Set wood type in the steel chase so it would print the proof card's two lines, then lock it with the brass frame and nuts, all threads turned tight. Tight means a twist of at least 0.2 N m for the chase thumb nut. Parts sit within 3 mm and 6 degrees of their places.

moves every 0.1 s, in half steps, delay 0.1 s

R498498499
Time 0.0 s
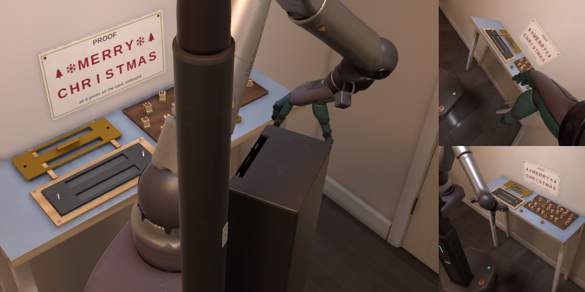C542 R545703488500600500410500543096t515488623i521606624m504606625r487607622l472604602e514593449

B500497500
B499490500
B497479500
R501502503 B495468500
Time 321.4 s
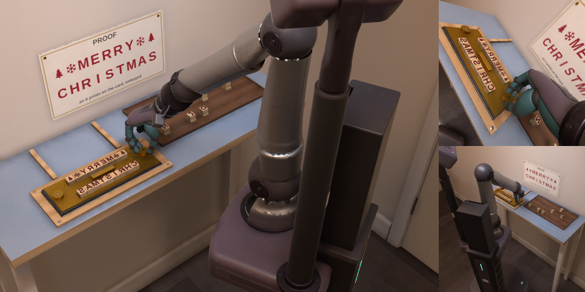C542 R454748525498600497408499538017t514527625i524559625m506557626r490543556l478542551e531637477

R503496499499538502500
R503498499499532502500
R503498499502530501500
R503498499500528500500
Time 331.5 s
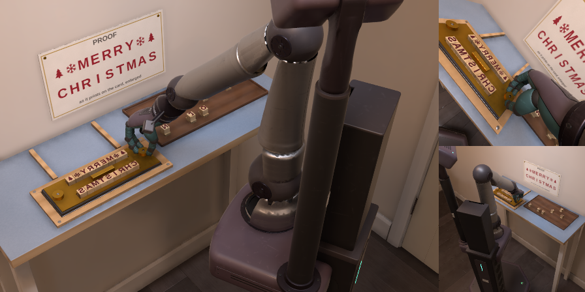C542 R455749524500600500414500550017t514531624i524564625m506562625r490543556l478542551e533637475

R500500500500528500500
R500500500500532500500
R500500500500540500500
R499500502500550500500
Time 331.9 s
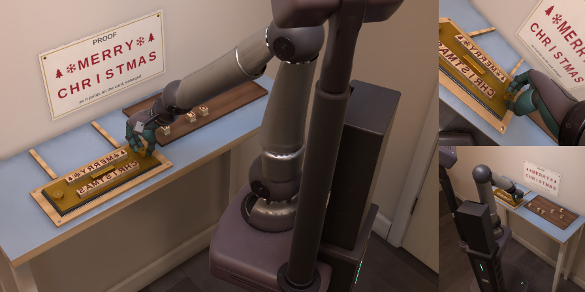C542 R455749524500600500423500564017t514531624i524564625m506563625r490543556l478542551e534637475

R499498502500560500500
R499498502500582500500
R499500502500604500500
R499500502500626500500
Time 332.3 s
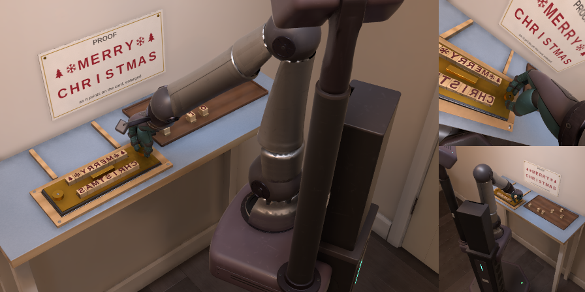C542 R455749523500600499449501586017t514531624i524564625m506563625r490543556l478542551e532637477

R499500502500638500500
R501500503501646498500
R501500503499648497500
R502500501499648497500
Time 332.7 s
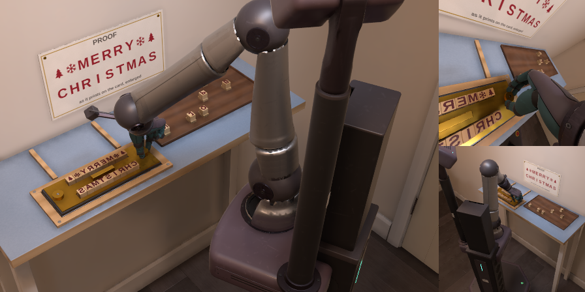C542 R455749524499600500524501597017t514531624i524563625m506563625r490543556l478542551e517639485

R502500501499644497500t506516495i498491497m500494497
R502500501499620497500
R502500501498588499500
R502498501498552499500
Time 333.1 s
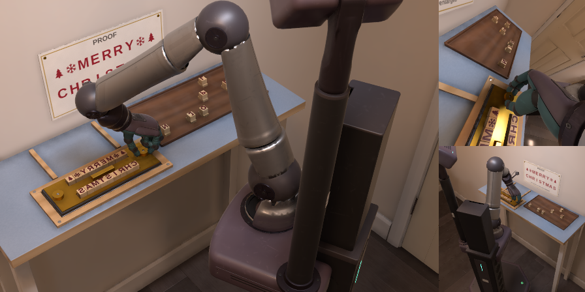C542 R454749524500600501588500548017t514531624i524563625m506562624r490543556l478542551e501645493

hold
hold
hold
R502498501497502501500t503514496m500495499
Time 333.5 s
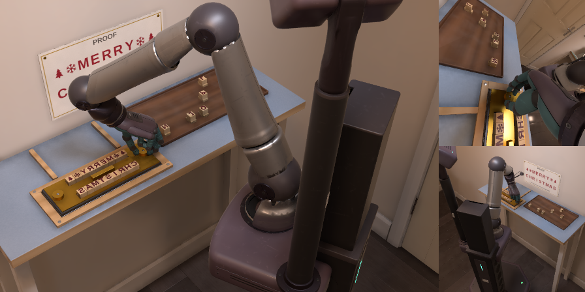C542 R454749524500600501596500527017t515531624i523564625m506562624r490543556l478542551e498646495

Rt502506498i499496499m500498499
Rt500499500i500501500m500501500
Rt500497500i500503500m500502500
Rt500496500i500504500m500504500
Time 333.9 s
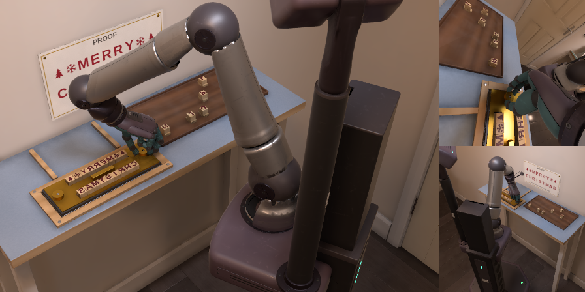C542 R454749524500600500596500526019t515530624i523565625m505563625r490543556l478542551e498646495

R504500500
Ri500501500
Rr500499502l500499501
Rt501499500r500498504l500499504
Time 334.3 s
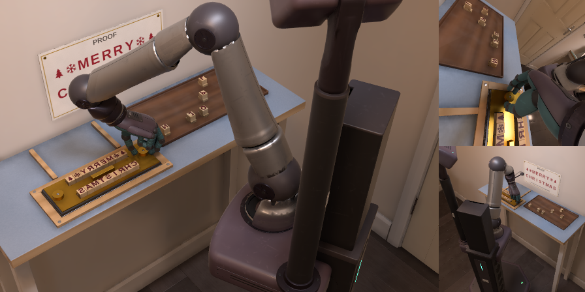C542 R454749524500600500597500526026t514526624i523568625m505567625r490543556l478542551e498646495

R503498499m501501500r501497505l500499503
R501496498r500499506l501499505
R501494498500492500500l501500503
R500492500500480500500r500500504l500500503
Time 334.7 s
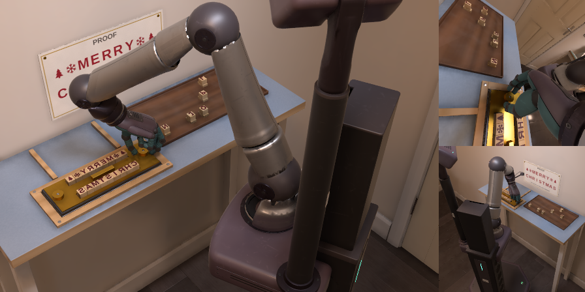C542 R455749524500600500597500526028t515526624i523568625m506568625r490540561l478540555e498646495

R502490501500448500500l500500502
R503490502500410500500r500500502
R503490499502380501500r500500501
R503494499502364501500l501499501
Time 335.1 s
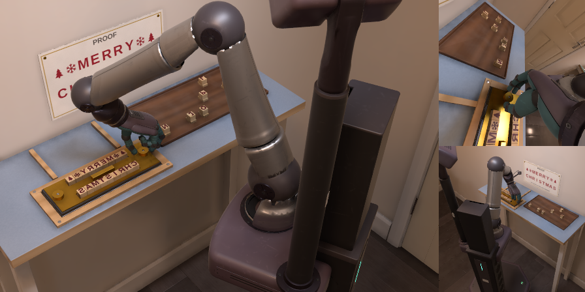C542 R454748524500600500586500550028t515526624i523568625m506568625r490540565l478540558e502644492

R501496498502358501500
R503498499500354500500
R503498499500356500500
R503500499500360500500
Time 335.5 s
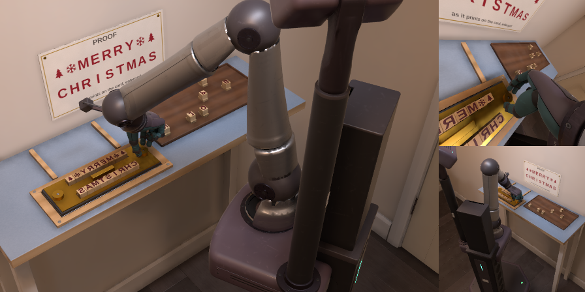C542 R454747524500600499521501598028t515526624i523568625m506568625r490540566l479539559e518639484

R503498499502376501500
R503498499501400503500
R503498499501422503500
R502498501501438503500
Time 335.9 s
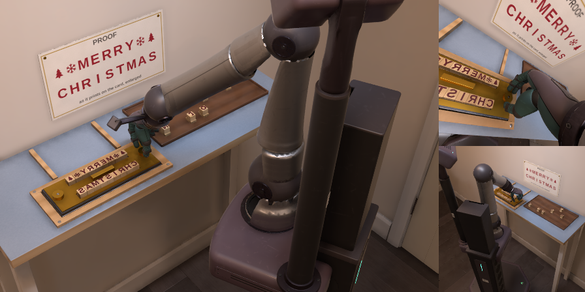C542 R455747523501600499448501585028t515526624i523568625m506568625r490540566l479539559e533637476

R501498503501450503500
R501498503502458501500
R501498503502464501500
R501498503500466500500
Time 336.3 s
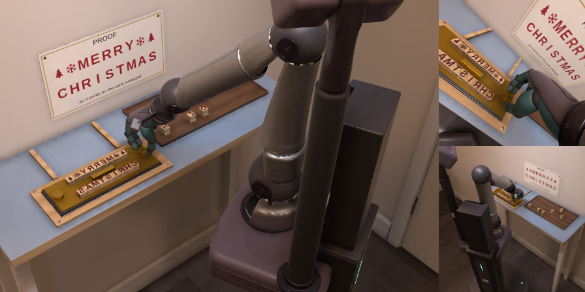C542 R455747523500600499423500564028t515526624i523568625m506568625r490540566l479539559e535637474

R502500501500466500500
R502500501500464500500
R503500499500460500500
R500498500500452500500
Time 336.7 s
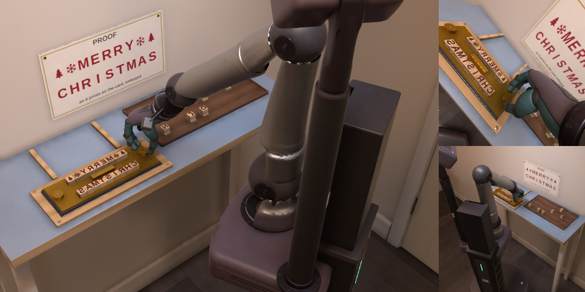C542 R455747524500600500412500547028t515526624i523568625m506568625r490540566l479539559e535637475

R500498500500442500500
R499498502501424503500
R499498502501398503500
R497498501501374503500
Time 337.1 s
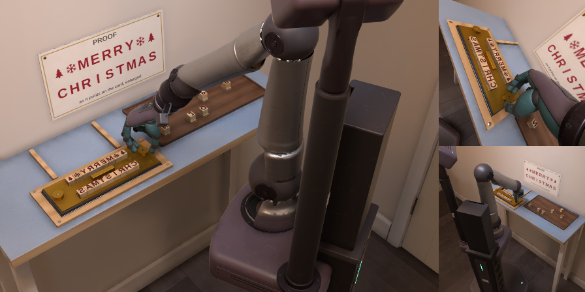C542 R455747524501600500401501516028t515526624i523568625m506568625r490540566l479539559e530637477

R499498502501360503500
R502500501500354500500
R504500500498352499500
R504502500498352499500
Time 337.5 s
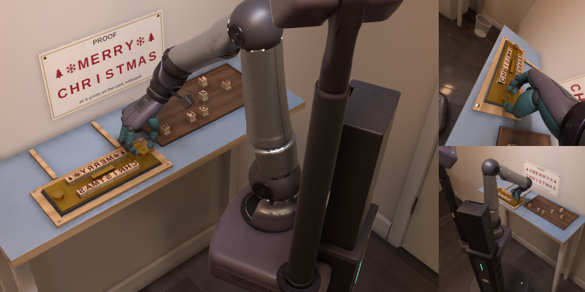C542 R454747524499600501418500442028t515526624i523568625m506568625r490540566l479539559e515640487

R504502500498354499500
R504504500500356500500
R503506499501360498500
R503510499501378498500
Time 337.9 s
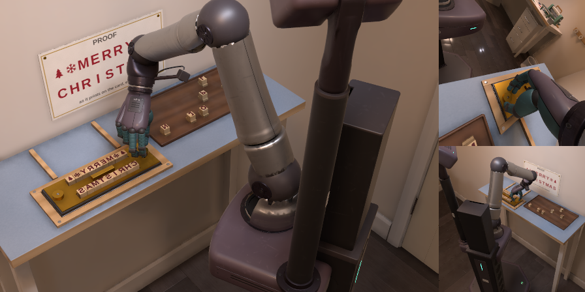C542 R454747524499600500492500400028t515526624i523568625m506568625r490540566l479539559e501646498

R500508500501410498500
R502506501501446498500
hold
R502500501500492500500
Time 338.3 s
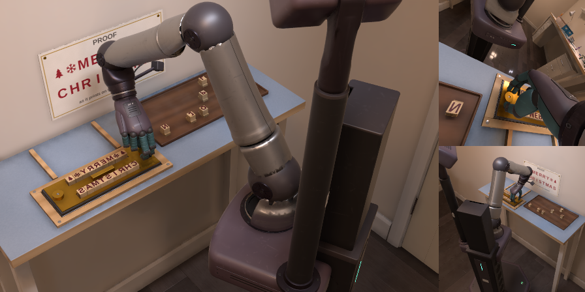C542 R454748524500600500549500413028t515526624i523568625m506568625r490540566l479539559e495649500

R502500501
hold
hold
R503500499t500504500i500495500m500496500
R503502499
